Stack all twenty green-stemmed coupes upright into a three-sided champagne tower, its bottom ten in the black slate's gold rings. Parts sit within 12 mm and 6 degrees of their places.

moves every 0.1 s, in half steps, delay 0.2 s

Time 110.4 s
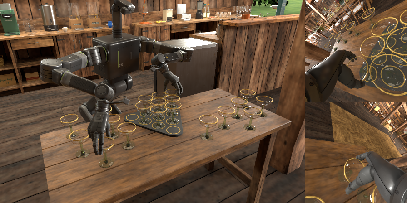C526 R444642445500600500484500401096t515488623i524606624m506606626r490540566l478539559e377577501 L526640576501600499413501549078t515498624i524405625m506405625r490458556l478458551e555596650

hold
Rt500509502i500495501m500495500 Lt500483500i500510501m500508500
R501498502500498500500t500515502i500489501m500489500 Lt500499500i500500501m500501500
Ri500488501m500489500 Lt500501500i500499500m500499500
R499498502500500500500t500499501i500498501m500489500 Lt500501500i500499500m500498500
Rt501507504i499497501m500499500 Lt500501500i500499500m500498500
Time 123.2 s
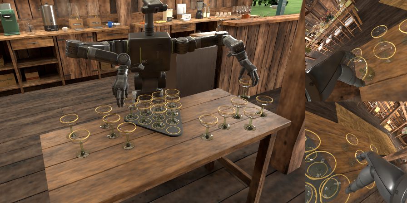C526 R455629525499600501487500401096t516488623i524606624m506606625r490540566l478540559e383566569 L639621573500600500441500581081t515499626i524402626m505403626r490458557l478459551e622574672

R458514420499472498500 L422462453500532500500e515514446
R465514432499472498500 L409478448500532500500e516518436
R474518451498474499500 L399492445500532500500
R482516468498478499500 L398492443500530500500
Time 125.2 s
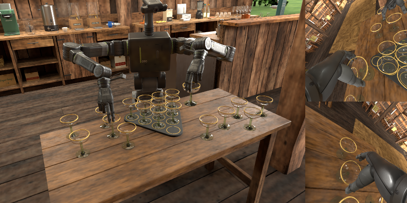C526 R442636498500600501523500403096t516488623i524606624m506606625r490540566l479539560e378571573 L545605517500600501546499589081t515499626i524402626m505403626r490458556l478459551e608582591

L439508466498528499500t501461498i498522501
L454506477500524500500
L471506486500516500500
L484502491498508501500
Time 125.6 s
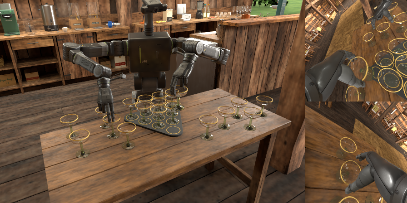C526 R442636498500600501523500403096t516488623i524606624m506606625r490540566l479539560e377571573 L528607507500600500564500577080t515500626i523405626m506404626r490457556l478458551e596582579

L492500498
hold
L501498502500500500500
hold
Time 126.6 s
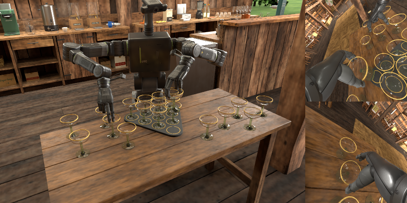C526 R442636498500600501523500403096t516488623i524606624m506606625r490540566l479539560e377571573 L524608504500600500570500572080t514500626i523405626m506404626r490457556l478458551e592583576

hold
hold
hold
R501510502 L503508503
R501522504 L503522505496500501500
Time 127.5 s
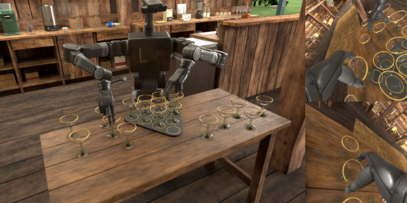C526 R443640499500600501523500403096t516488623i524606624m506606625r490540566l479539560e378572572 L524614505500600498570502572080t514500626i523405626m506404626r490457556l478458551e593586577

R501504502 L501584502e504538509
L501572502e500536508
L501556502e498528506
L501542502e499520504
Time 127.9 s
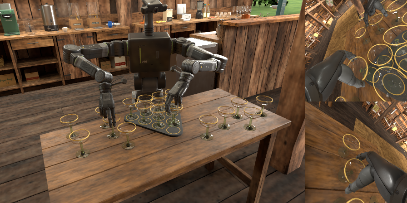C526 R443643499500600501523500403096t516488623i524606624m506606625r490540566l479539560e378574572 L524631505500600497570502572080t515499626i523405626m506404626r490457556l478458551e595594579

L499528502
L500514500
hold
hold
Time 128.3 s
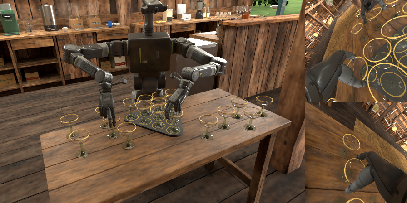C526 R443643499500600501523500403096t516488623i524606624m506606625r490540566l479539560e378574572 L524640505500600497570502572080t515499626i523405626m506405626r490457556l478458551e595598580

hold
hold
L501498502
hold
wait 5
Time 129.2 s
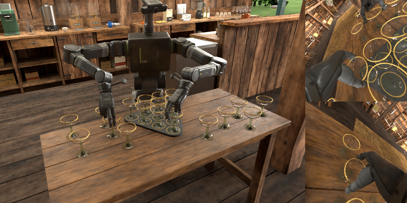C526 R443643499500600501523500403096t516488623i524606624m506606625r490540566l479539560e378574572 L524640505500600497570502572080t515499626i523405626m506405626r490457556l478458551e595598580

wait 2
Rt499509501i500491501m501495500 Lt501477501i499513502m500513500
R501498502499498502500t499514501i500485501m501490500 L501500502t500496500i500502500m500502500
Rt500514501i500486501m500488500 L501502502t500501500i500499500m500499500
R501498502500500500500t500505500i500499500m500488500 Lt500501500i500499500m500499500
Rt501515502i499492502m500495501r500500499l500500499 Lt500501501i500499501m500498500
Rt501531500i498482501m500489500r500500497l500500497 Lt500501500i500499500m500498500
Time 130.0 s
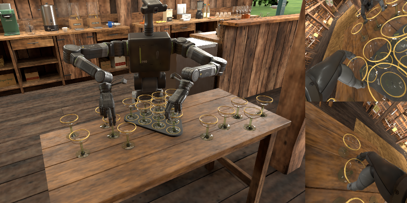C526 R443643499500600500524500403082t515499624i524595625m506596625r490540566l479539560e378574572 L524640505500600497570502572085t515502625i524402626m505403626r490457556l478458551e595598580

Rt502546495i498475500m500482499 L499496502t501505499i499496500m500491500r500502502l500501502
R500496500i498475500m500481498r500500497l501500497 L499492502t501506499i500494499m501492500r500501504l500501503
R500494500t503544493i498473499m500479497r500500497l501501498 L500482500t501507498i500494498r501503505l501502506
R502490501l501501498 L502470501t500505498i500498499r500501506l501501503
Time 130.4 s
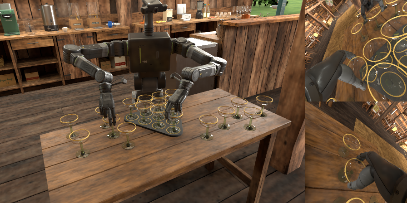C526 R443643499500600500524500403078t514502625i524595625m506595626r490540563l479539557e378574572 L524640505500600497570502572095t515507624i523398625m506397626r490458557l478458552e595598580

R501478502498496499500r500500497l500500498 L506456500r500500504l501502503
R503466505498490499500 L515452500r500499503l501501503
R504452507498484501500t503541495i497475500m500480498r500500497l500500498 L539460492500494500500r500500502
R511438511499478502500t503539495m500482498l500501498 L565474483502488501500t500500501r500500502
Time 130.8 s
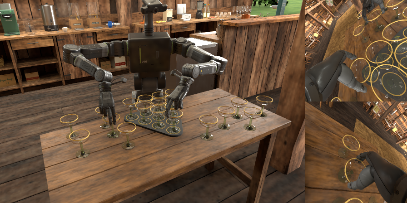C526 R443641499500600500525500403077t514502624i525594625m506595625r491540560l479540554e378574572 L525634505500600497570502572096t515513623i523398626m506394626r490459563l478461557e595596580

R527428524500476500500t503537496i498477500m500483498r499501498 L590490475502480501500l500500501
R543420539500474500500t503536497i498477500l500501499 L601500472502476501500r500500501l500500501
R554416552500474500500l500501499 L610508470502470501500e529494524
R558416560500474500500t503535497i497478500m500484499r500501499 L608510470502470501500e523494521
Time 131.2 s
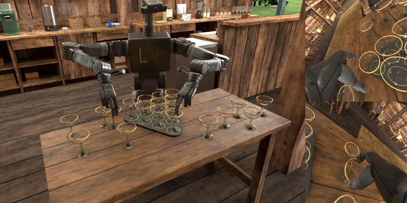C526 R446629502500600499539499408078t515502624i525594625m506595625r490541557l479540552e376570574 L538630501500600498562501578096t515513623i523398626m506394626r490459565l479461559e598594582

R560418560502476501500l500501499 L599510473502470501500e517498515
R560424560502476501500r500502499 L581512477502472501500e511500511
R562438561500474500500i498478500 L559512483500474500500
R565456564500474500500e519472491 L540512490498478499500
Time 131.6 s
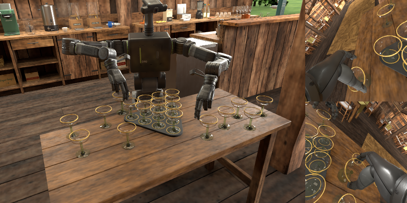C526 R458612513499600500555500416078t515502624i524594625m506594626r490542556l478542551e377564575 L559632495500600500545500589096t515513623i523398626m506394626r490459566l479461559e603593587

R572472572500476500500e525472486 L522512496500484500500
R580480578502476501500 L513508499500490500500
R583486581502474501500 L504502499
R583486581501474498500t501534497
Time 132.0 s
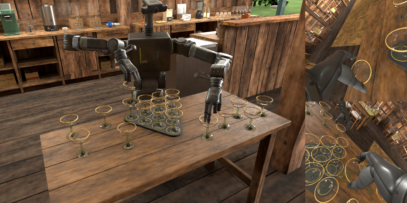C526 R471605527499600499568500427078t516502624i524594625m506594626r490543556l478542551e380558574 L567635493499600500532500595096t515513623i523398626m506394626r490459566l479461559e605593588

R583486583501474498500
R580488580500476500500e551472473
R568494569500476500500e548476476
R554500554500476500500
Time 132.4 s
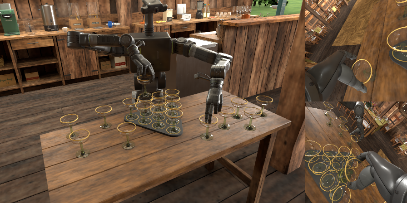C526 R488602543499600500580500440078t515502624i524594625m506594626r490543556l478542551e388554569 L567635493500600500531500595096t515513623i523398626m506394626r490459566l479461559e605594588

R532510534502478499500
R517516519501480498500 L498498501
R506518510501486498500
R500512506
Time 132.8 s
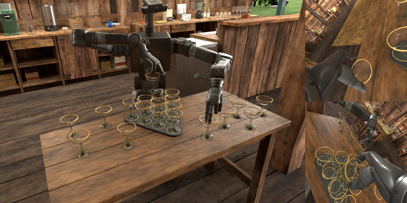C526 R498603553499600500589501454078t515502624i524594625m506594626r490543556l478542551e397551564 L567635493499600500531500595096t515513623i523398626m506394626r490459566l479461559e605593588

R499506504500498500500
hold
hold
hold
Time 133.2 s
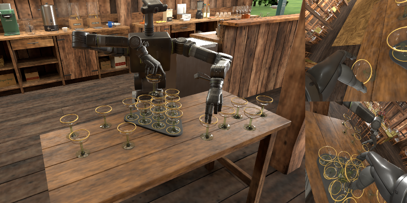C526 R498606553499600500591500458078t515502624i524594625m506594626r490543556l478542551e397553563 L567635493500600500531500595096t515513623i523398626m506394626r490459566l479461559e605594588

hold
hold
L496496501
R495498503
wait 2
R499496502
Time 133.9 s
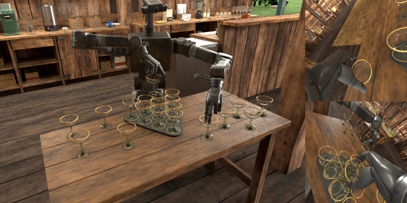C526 R498606553499600500591500458078t515502624i524594625m506594626r490543556l478542551e397553563 L567635493500600500531500595096t515513623i523398626m506394626r490459566l479461559e605593588

hold
R499502502 L499504504
R498516501 L499516504
R497526503498498499500 L501526504501500498500
R498526501t501533497m501485498 L499528502
R499520502498500499500 L499524502
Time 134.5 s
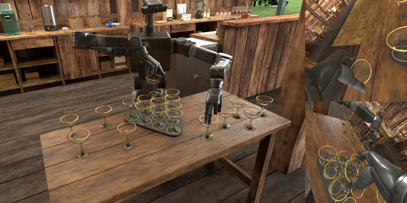C526 R498608553499600499591500458078t515502624i524594625m506594626r490543556l478542551e397555563 L567638493500600500531500595096t515513623i523398626m506394626r490459566l479461559e605595588

R499514502 L499516502
R499508504 L499508502
Rt501532498i498480500m500487499 Li501495498
Rt501531498i498481500
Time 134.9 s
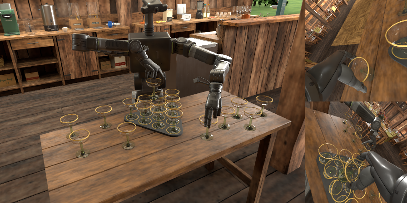C526 R498612553500600499591500459078t514502624i524594625m507594625r490543556l478542551e397556562 L567642493500600500531500595096t515513623i523398625m506394626r490459566l479461559e604596589

Rt501530498m500488499 Li501495498
Rt502529499 Li501495498
Rt501522500i498486501m500491500 Lt500497501i500498499m500503499
Rt500507501i499495501m500497500 Lt500492501i500499500m500508499
R498500501t500499500i500501500m500501500 Lt500488501i499500500m500511499
Ri500501500m500501500 Lt500488500m500512500
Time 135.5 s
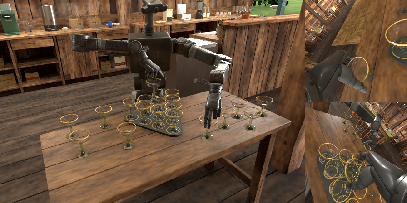C526 R498613553500600498591500459078t514501624i524594625m506594625r490543556l478542551e397557562 L567643493500600500531500595096t515512623i524396625m506394626r490459566l479461559e604597589

Rt500499500i500502500m500502500 Lt500497501i500503501m500501501
R499498502t500499500i500502500m500502500 Lt500483503i500511503m500507501r500500498l500500498
R499498502500502500500t501494500i500505500m500505500r500499501l500499501 Lt501465501i499519504m500515500r500500497l501500497
R499494502t501490499i500508500m500509500r500497503 Lt502455497i499522504m500520498
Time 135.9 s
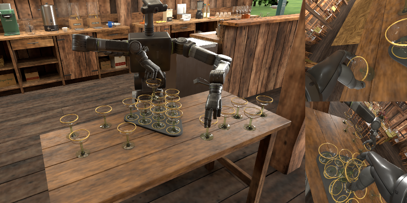C526 R498613553500600498591500459084t514498624i524597625m506597625r490543556l478542551e397557562 L567643493500600500531500595088t515503624i524396625m506404625r490459566l479461559e604597589

R499490502t501490499m500508500r500498506l501498505 Lr500500497l501499497
R499482502t501495499i499504499r500499504l501499503 L499496502t503458495i498522503m500522497r500500497
R498472499i499501500r500500503l501499506e498480508 L499492502i498523503l500500498
R495460496r500500502 L499480502m500523497r500500497l500500498
